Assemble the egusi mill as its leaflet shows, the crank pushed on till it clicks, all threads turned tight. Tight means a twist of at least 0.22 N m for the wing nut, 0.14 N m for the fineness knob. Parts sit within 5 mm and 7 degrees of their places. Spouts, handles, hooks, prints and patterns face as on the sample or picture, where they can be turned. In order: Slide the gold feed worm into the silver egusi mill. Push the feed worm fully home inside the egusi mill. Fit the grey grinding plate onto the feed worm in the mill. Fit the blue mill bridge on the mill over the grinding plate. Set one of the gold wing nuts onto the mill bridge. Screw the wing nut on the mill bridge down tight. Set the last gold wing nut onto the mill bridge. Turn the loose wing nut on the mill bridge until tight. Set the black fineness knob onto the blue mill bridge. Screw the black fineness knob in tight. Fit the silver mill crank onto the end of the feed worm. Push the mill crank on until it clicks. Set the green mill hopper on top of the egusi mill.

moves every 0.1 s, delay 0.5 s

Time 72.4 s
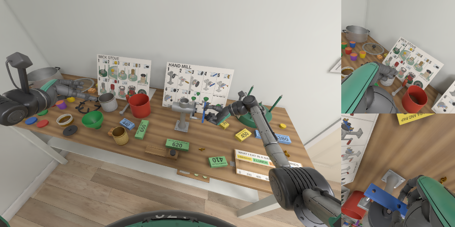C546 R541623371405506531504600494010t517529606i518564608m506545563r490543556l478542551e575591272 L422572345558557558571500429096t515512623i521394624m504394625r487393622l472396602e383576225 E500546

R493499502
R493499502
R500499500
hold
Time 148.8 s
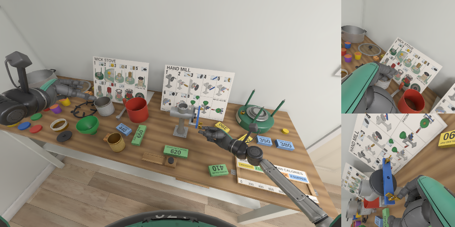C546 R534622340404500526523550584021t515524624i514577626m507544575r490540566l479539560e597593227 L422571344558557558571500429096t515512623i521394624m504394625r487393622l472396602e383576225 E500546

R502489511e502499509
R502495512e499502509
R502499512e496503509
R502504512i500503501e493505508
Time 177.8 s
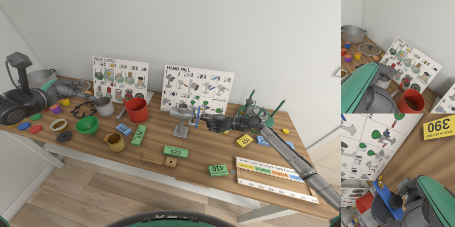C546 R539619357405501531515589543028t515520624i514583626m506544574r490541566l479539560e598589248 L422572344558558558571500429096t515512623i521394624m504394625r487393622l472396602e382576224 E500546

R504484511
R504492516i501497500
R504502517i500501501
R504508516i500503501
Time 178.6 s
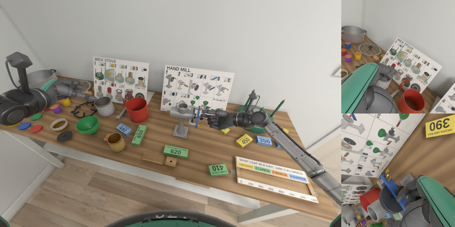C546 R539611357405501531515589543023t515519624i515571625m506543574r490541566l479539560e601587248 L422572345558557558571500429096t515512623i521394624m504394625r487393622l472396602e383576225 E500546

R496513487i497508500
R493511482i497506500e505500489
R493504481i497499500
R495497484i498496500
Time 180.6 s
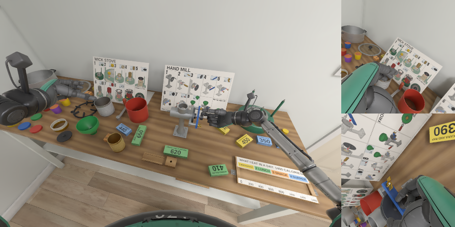C546 R540615362405501531515589543022t515520624i516570625m506544574r490541566l479539560e598588252 L422572344558558558571500429096t515512623i521394624m504394625r487393622l472396602e383576225 E500546

Ri501496500
hold
hold
R499492497
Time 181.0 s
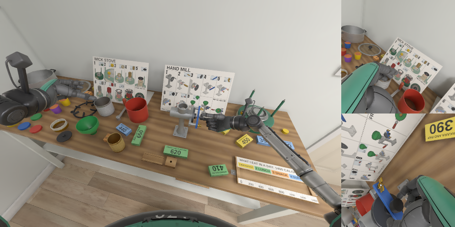C546 R539621360405501530514589543026t515520624i514578626m506544574r490541566l479539560e597590250 L422572344558558558571500429096t515512623i521394624m504394625r487393622l472396602e383576225 E500546

R497486493500501500500
R496489489
R495496487
R495498486i500493499
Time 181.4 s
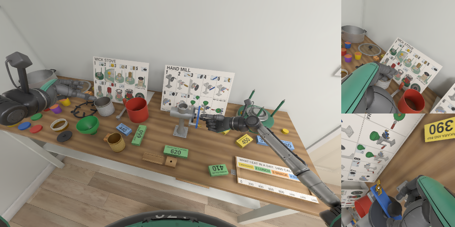C546 R540622361405501530514589543025t515519624i515575626m506544574r490541566l479539560e596590251 L422572344558557558571500429096t515512623i521394624m504394625r487393622l472396602e383576225 E500546

R496494488i500490499
R497486491i501489499
R498481496i502489499
R500479503i503488499
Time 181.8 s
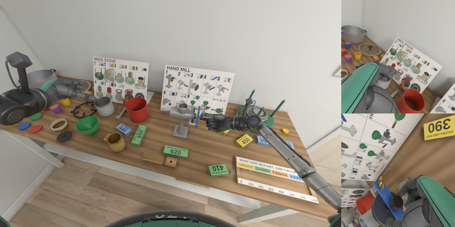C546 R539619358405501532515589542028t515519624i515581626m506544574r490541566l479539560e598589249 L422572344558558558571500429096t515512623i521394624m504394625r487393622l472396602e383576225 E500546

R503482510501500500500i503490499
R504489515i502494499
R504500516i500502501
R504506516i499506501
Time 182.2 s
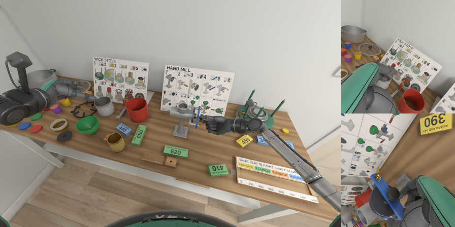C546 R537617354405501531515590542027t515519624i513580625m506544574r490541566l479539560e600589245 L422572345558557558571500429096t515512623i521394624m504394625r487393622l472396602e383576225 E500546

R504511513
R503513506i499505500
R501513501i499505500
R499513495i498506501
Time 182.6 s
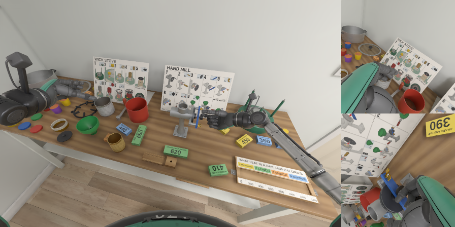C546 R538611357405501531515589543021t515519624i516568624m506544574r490541566l479539560e601587248 L422572345558557558571500429096t515512623i521394624m504394625r487393622l472396602e383576225 E500546

R497514489i498507501
R495512484i497507501
R493506481
R495498484i498497499
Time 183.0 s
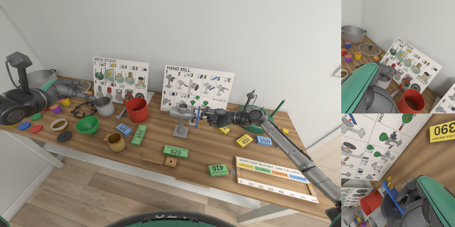C546 R540615362405500531515589543022t515520624i516570625m506544574r490541566l479539560e598588252 L422572345558557558571500429096t515512623i521394624m504394625r487393622l472396602e383576225 E500546

R496493488i499494499
R498487493i500493499e509493496
R498483497i501492500
R500481503i502490499
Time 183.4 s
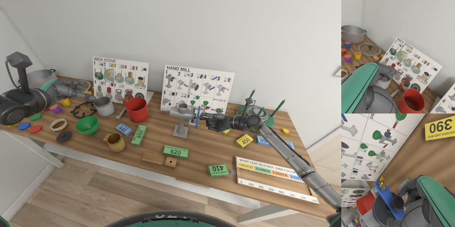C546 R539619358405501531515589543028t515520624i514581626m506544574r490541566l479539560e597589249 L422572344558558558571500429096t515512623i521394624m504394625r487393622l472396602e382576224 E500546

R503481509i502489499
R505486516i502490499
R505497519i501497500
R504506518i500502501
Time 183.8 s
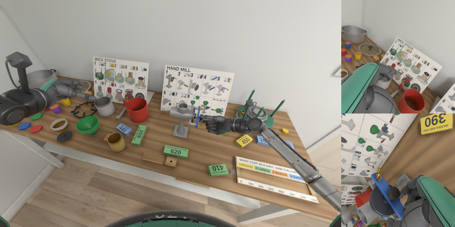C546 R537617354405501531515589542028t515519624i513581625m506544574r490541566l479539560e600589246 L422572345558557558571500429096t515512623i521394624m504394625r487393622l472396602e383576225 E500546

R504511514i500505501
R502514507i500506501
R500513500i499506501
R498512494
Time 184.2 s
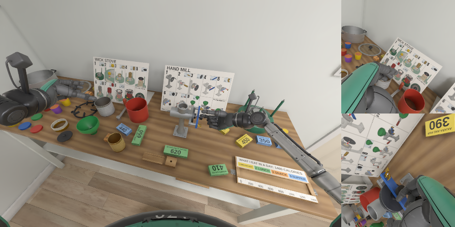C546 R538611357405501531515589542023t515519624i515571624m506543574r490541566l479539560e602587248 L422572345558557558571500429096t515512623i521394624m504394625r487393622l472396602e383576226 E500546

R497513491i498505500
R499516493
R502515499
R503509502i499498500
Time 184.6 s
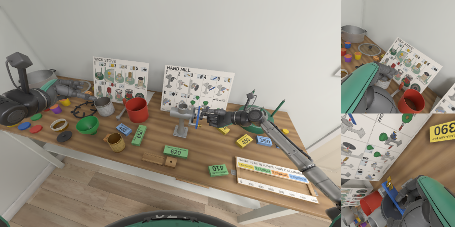C546 R540615362405501531515589543023t515520624i516571625m506544574r490541566l479539560e598588252 L422572344558558558571500429096t515512623i521394624m504394625r487393622l472396602e383576225 E500546

Ri500497500
hold
hold
R505500499500499500500
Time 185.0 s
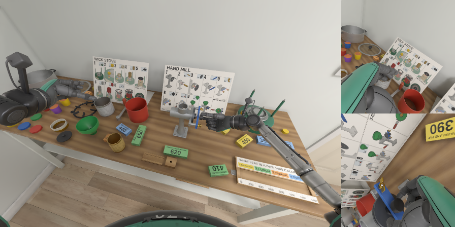C546 R539621360405501531515589543026t515520624i515577625m506544574r490541566l479539560e597589250 L422572344558558558571500429096t515512623i521394624m504394625r487393622l472396602e383576225 E500546

R510500497500497500500
R513500497500496500500
R512500497500496501500
hold
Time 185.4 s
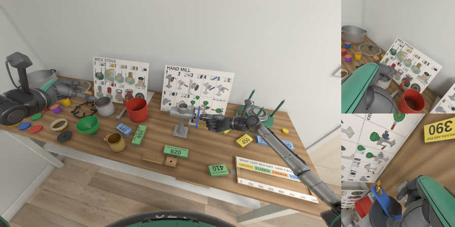C546 R540622361405501531515589543025t515519624i515575625m506544574r490541566l479539560e596590251 L422572345558557558571500429096t515512623i521394624m504394625r487393622l472396602e383576225 E500546

R503500499
hold
hold
Rt500499500i501501500m500500501
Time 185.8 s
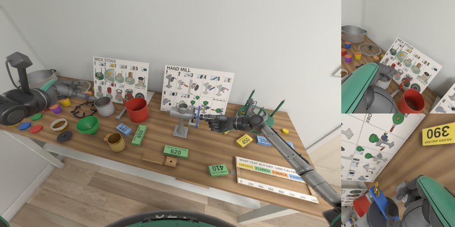C546 R544622360404501527513589543025t515519624i515575625m506544574r490541566l479539560e597589251 L422572345558557558571500429096t515512623i521394624m504394625r487393622l472396602e383576225 E500546

Rt500492501i501509501m500501511
Rt500481501i504519501m499514534
Rt500474499i505525499m499537546
Rt500476498i506521498m500557538
Ri505512498m501542518
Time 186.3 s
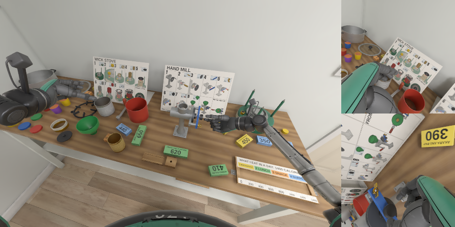C546 R545622359403500526512589543025t515519624i515575625m506544574r490541566l479539560e597589251 L422572345558557558571500429096t515512623i521394624m504394625r487393622l472396602e383576225 E500546

Rm501529503
Ri502501500m501512499
hold
R499500500501500499500t500507501i500497501m500498499
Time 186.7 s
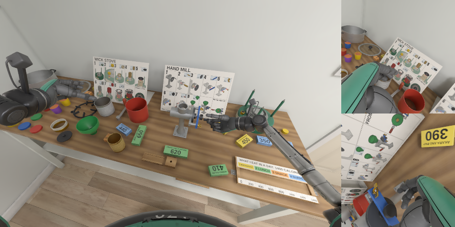C546 R545622359403500526512589543069t515498625i519598626m505566617r490541566l479539560e597589251 L422572345558557558571500429096t515512623i521394624m504394625r487393622l472396602e383576225 E500546

R497500500506500498500t500513502i500492501m500491500
R495499500511500497500t500516501i500488501m500489500
R494499501514500497500t500513500m500488500
R494499501514500496500t500510500i500495499m500488500
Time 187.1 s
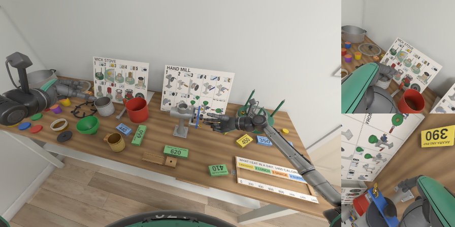C546 R545622359403500526512589543096t515488623i523606624m506605626r490541566l479539560e597589251 L422572345558557558571500429096t515512623i521394624m504394625r487393622l472396602e383576225 E500546

R494500502514500496500t500511500i500494499m500488500
R494500501514500496500t500514500i500491499m500488500
R494500502514500497500t500512500i500491500m500488500
R494500501514501497500t500504500i500489500m500489500
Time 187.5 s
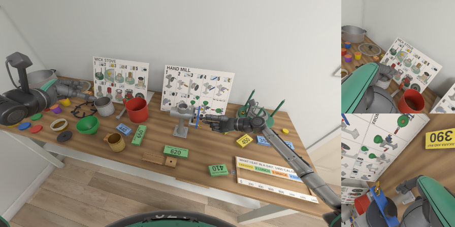C546 R544622360403500526514584552078t515502625i523594627m506596625r490541566l479539560e597590250 L422572345558557558571500429096t515512623i521394624m504394625r487393622l472396602e383576225 E500546

R494500501515501497500t500502500i500488500m500495500
R494500501515500496500t500498500i500497500m500499500
R496500501514500496500t500511498i500498499m500495498r500500499l500500499
R499500501514500496500t500501500i500497500m500498500r500499500l501500500
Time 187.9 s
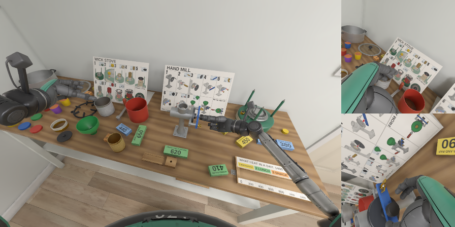C546 R541622360403501525518572567051t515517625i523585625m506581626r490541566l479539560e594593247 L422572345558557558571500429096t515512623i521394624m504394625r487393622l472396602e383576225 E500546

R500500500514501497500t500508498i500493499m500495499l500500499
R500500500513500497500t501519495i499487498m500491498r500500498l500500498
R500500500509500498500t500498500i500499500m500502500r500500501l500500501
Rt500494501i501503501r500500501l500500501
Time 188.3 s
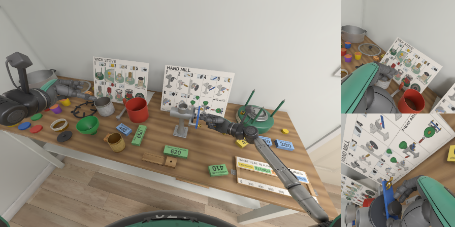C546 R539623361403500525521556580040t515519625i523576626m506574625r490541566l479539560e589597245 L422572345558557558571500429096t515512623i521394624m504394625r487393622l472396602e383576225 E500546

Rt499492501i501506501m500506501
Rt500500501i500499500m500498501
Rt500504500i500495500
Rt500506500i500495500m500495500
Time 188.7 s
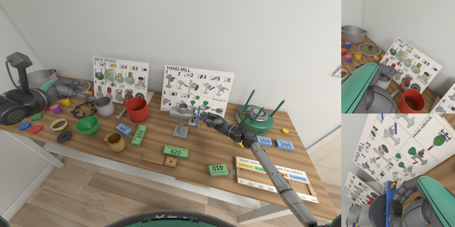C546 R539622361403500525523539589023t515528623i523567624m506566624r490540565l479539558e583600243 L422572345558557558571500429096t515512623i521394624m504394625r487393622l472396602e383576225 E500546

R499499499t500505500i500495500m500495500
Rt500499500i500495500m500495500
R500500500i500495500m500495500
Rt501514496i499494498m500494497r500500499l501500499
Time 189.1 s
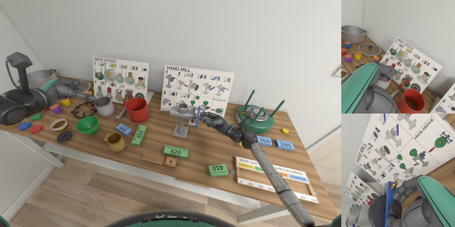C546 R539623361403500526524538589033t515523624i524571625m506571625r490540566l478539560e581601242 L422572344558558558571500429096t515512623i521394624m504394625r487393622l472396602e383576225 E500546

Rt503529490i498488495m500488494r500500497l501500497
Rt504539483i497482493m499483491
Rt504537484r500500497l501500497
Ri497481493r500500497l501500497
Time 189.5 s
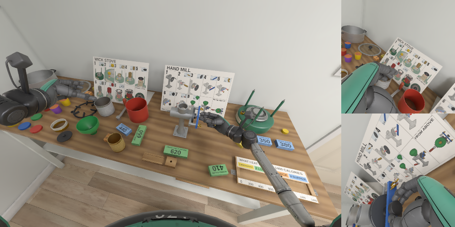C546 R539623361403500526524538589025t515525624i524565626m506566626r490540566l478539560e582601242 L422572345558557558571500429096t515512623i521394624m504394625r487393622l472396602e383576225 E500546

Rm500483492r500500497
Rr500500497l500500498
Rr500500497l500500498
R500500500492500502500
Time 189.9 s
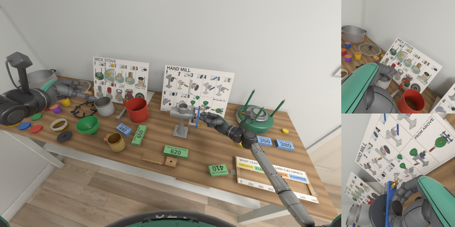C546 R539623361403500526524538590020t515529624i524564625m506564625r490540563l479539557e582601243 L422572345558557558571500429096t515512623i521394624m504394625r487393622l472396602e383576225 E500546

R500499500477500506500r500501498l500501498
R500499500465499509500
R499500500460499510500
R499500500458500511500t506536484r499501499l500501499
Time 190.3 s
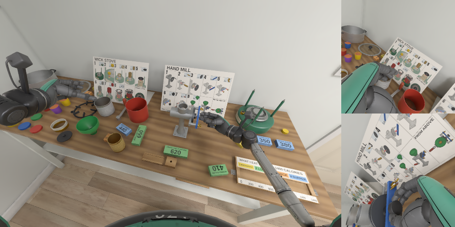C546 R539623361403500526524538589020t515529624i524564625m507564625r491540560l479539554e582601242 L422572345558557558571500429096t515512623i521394624m504394625r487393622l472396602e383576225 E500546

R499500500458500511500
R499500500459499511500
R499500500459499510500r500501499l500501499
R499500500459499510500
